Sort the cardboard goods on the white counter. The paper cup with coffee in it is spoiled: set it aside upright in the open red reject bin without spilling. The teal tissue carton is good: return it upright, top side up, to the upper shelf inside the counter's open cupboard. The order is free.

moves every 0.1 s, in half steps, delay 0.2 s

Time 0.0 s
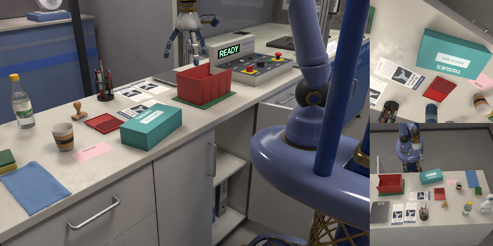C526 R500567527500600500432501427142t500418647i571541647m429541647e576509499

hold
R488502497498508501500t500506500i495497500m505497500
R472508490493518504500t500512500i490494500m510494500
R458514486488526505500t500511500i490494500m510494500
R451516482486532504500t500509499i492496499m508496499
R449516481486532506500t500503502i493496502m507496502
R449516481486532506500t500496500i499500500m501500500
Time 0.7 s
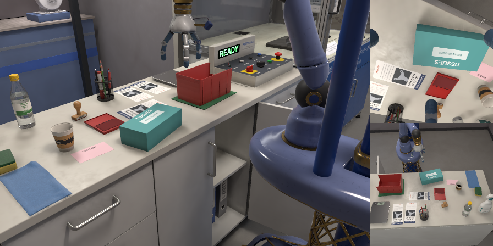C526 R493569524498600494422495438124t500430647i561535647m439535647e572510500

R449516481486534506500t500499500i500500499m500500499
R449516483485534508500t500502499i501500499m499500499
R449516483485532508500t500505500i495497500m505497500
R451516482486532506500t500515501i482489501m518489501
R449516481486534506500t500501500i501501500m499501500
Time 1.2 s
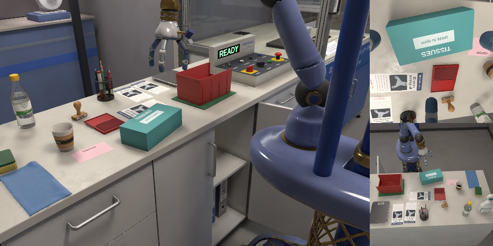C526 R478574518488598482406483470117t500432647i557533647m443533647e562515503

R449516481485534508500
R449516481485532508500t500493499i510506499m490506499
R449516481485532508500
R449516481485534508500
R450516479486534506500
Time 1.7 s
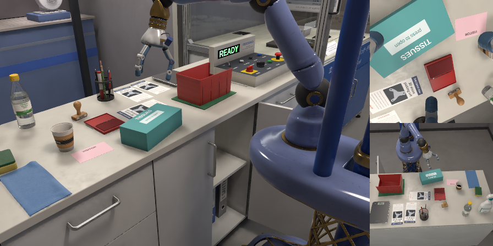C526 R463579513476594475403476503116t500433647i557533647m443533647e555519503

R450514479486534506500
R449516481485534508500
R449516481487534509500
R450516479488532507500
R450516479486532506500
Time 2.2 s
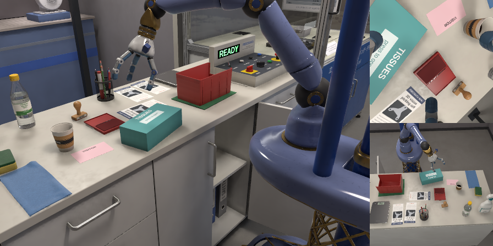C526 R450583508464589473410474534117t500433647i557533647m443533647e551522502

R449516481485534508500
R449516481487534509500
R450516479487534509500
R450516479486534506500
R450516479486534506500
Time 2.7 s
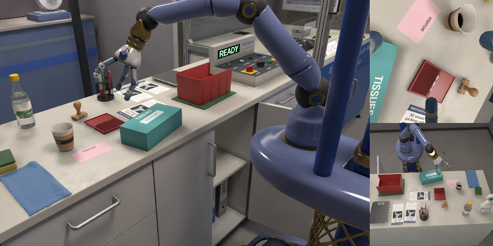C526 R434588501450583475429476566117t500433647i557533647m443533647e545526499

R450518479487532509500
R452520480487532509500
R451520482488534507500
R452522480488534507500
R452522480488534507500
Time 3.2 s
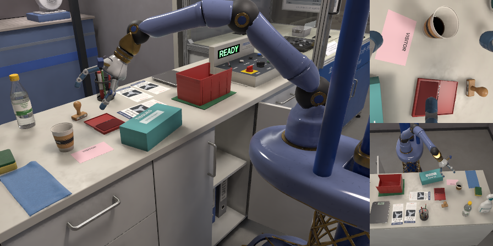C526 R420593496439577482454484587117t500433647i557533647m443533647e538532493

R452524480485534508500
R452526480485534508500
R452526480488534507500
R455524481490532507500
R461522485490528505500
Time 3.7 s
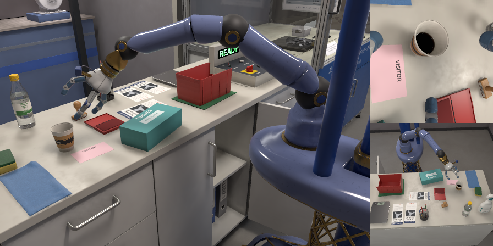C526 R408599491431572492482494598117t500433647i557533647m443533647e532540487

R474514490493518504500
R489506495497508503500
hold
hold
R499502502t500502500
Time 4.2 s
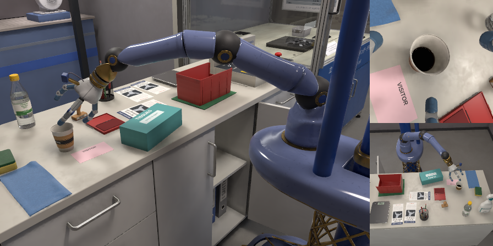C526 R401603488428570499500501600117t500433647i557533647m443533647e526550480

R488516507501500496500t500506500i496498500m504498500
R476532510502500494500
R474548511i496498500m504498500
R478554510i496498500m504498500
R479556509t500501500i496498500m504498500
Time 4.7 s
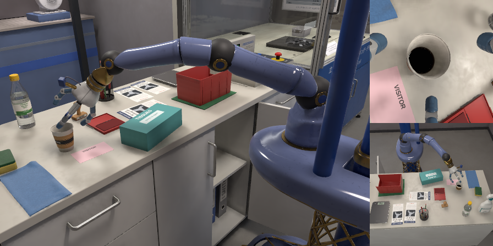C526 R397610490430572500500499600108t500439647i554531647m446531647e521559482

R479556509500500500500t500502500i496498500m504498500
R481550509t500503500m502498500
R483542508t500503500i496497500m504497500
R490526505t500503500m503498500
R496510501t500503500i496497500m504498500
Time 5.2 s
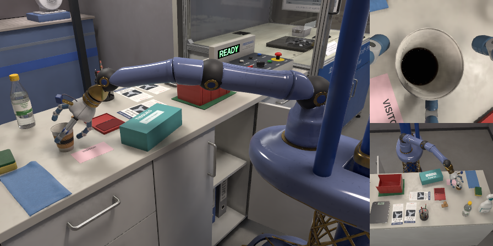C526 R392623492431572500500499600100t500441647i550529647m450529647e517572486

R500502500t500503500i496498500m504498500
R500502500t500503500
Rt500503500
Rt500503500i497498500m503498500
Rt500504500i496497500m504497500
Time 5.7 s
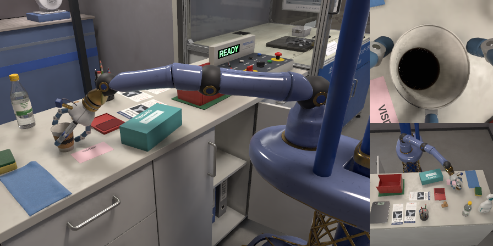C526 R391626492430572500500499600088t500446647i544526647m456526647e516577487

Rt500504500i496497500m504497500
Rt500505500i496497500m504498500
Rt500505500i496498500m504498500
Rt500505500i495498500m504498500
Rt500505500i495498500m504498500
Rt500505500i495497500m504498500
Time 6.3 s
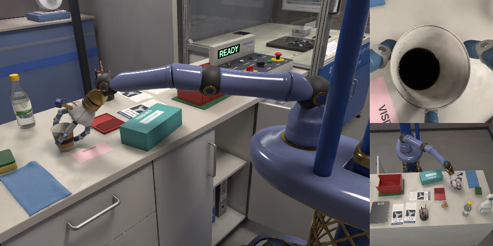C526 R391626492430572500500499600075t500453647i539522647m461522647e516577487

Rt500500499i500499500m505497500
Rt500501500i499499500m501499500
Rt500505499i495496499m505497499
Rt500510499i490494498m508495498
Rt500511498i488493497m511493497
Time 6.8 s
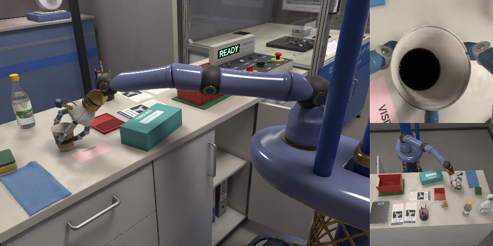C526 R391626492430572500500499600070t500455647i536521647m465521647e516577487

hold
Rt500511498i492494498m510491497
Ri494494498
Rm508490497
R501496502
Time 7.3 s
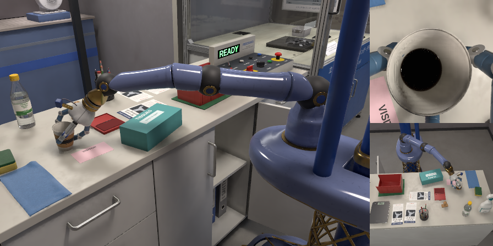C526 R391626492430572500500499600061t500458646i529519646m468521646e516577487

R507482504500498500500
R516464509500494500500
R532444519499490498500
R545432532499488496500i496494499m507490498
R555430547501488498500
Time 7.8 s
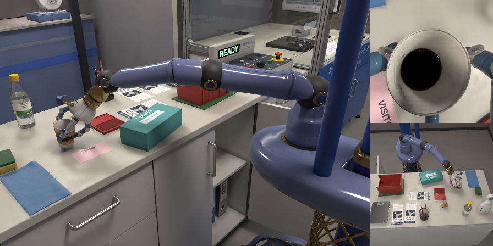C526 R393620494430572498497500600060t500459646i529518645m468520646e519565488

R564434560501486498500e545404532
R567440565499486496500
R568442569499486496500
R569446572499484496500
R570450574499484496500t500509499i497494499m507490497
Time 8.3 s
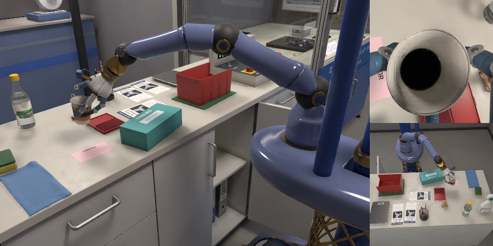C526 R409603508432573489484500599060t500458646i529518646m468519646e531541497

R572456577499486496500
R574462577499486496500
R576470578499484496500
R577478578499484496500t500510498i498495499
R577484578499486496500
